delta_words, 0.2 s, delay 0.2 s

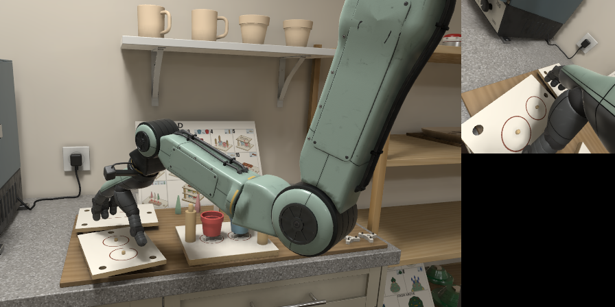R -238 354 795, 0 100 -1, -71 0 71, 115, tips 20 -37 132, 27 149 133, 5 149 133, -17 150 128. Base. Camera 426, 1 20 98, 100 -4 0

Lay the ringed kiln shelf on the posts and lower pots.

R left 1 away 1 cw 29t500500500i500501500m500500500r500500500 B500500500
